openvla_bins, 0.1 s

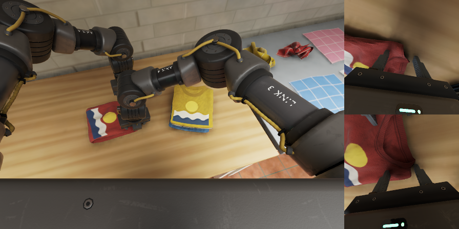R -159 42 695, -19 30 93, 93 -26 27, 65. L -200 -61 754, -5 65 76, 93 -26 28, 64. Base. Head 0 60. Camera 643, 0 -50 -87

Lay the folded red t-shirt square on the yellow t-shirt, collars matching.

127 128 128 128 128 128 138 127 128 128 128 127 128 135 128 128 128 128 128
